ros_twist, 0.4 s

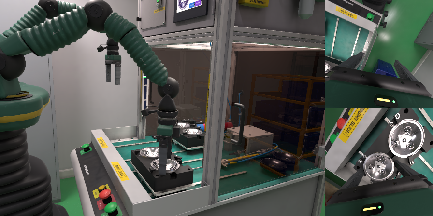R 487 -456 98, 0 0 -100, 71 70 0, 109. L 571 158 316, 0 0 -100, 0 100 0, 110. Base. Camera 25 -1056 460, 58 79 -21, 81 -59 3

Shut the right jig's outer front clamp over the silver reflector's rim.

right_twist: {linear: {x: -0.001, y: 0.001, z: 0.016}, angular: {x: 0.00, y: 0.00, z: 0.00}}
right_gripper: {position: 0.110}
left_twist: {linear: {x: 0.000, y: 0.000, z: 0.000}, angular: {x: 0.00, y: 0.00, z: 0.00}}
left_gripper: {position: 0.110}
cmd_vel: {linear: {x: 0.000, y: 0.000}, angular: {z: 0.000}}
